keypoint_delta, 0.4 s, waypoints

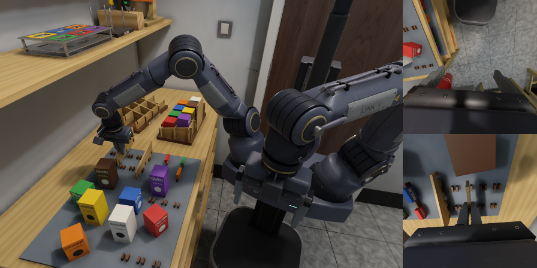R -289 567 685, 2 98 17, -99 -1 15, 5. L 151 387 296, 0 100 0, 90 0 -44, 110. Base. Camera 655, 3 57 82, 100 -5 0

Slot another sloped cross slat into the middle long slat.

R526459662479500507489500489 L500500500500500500500500500 B500500500
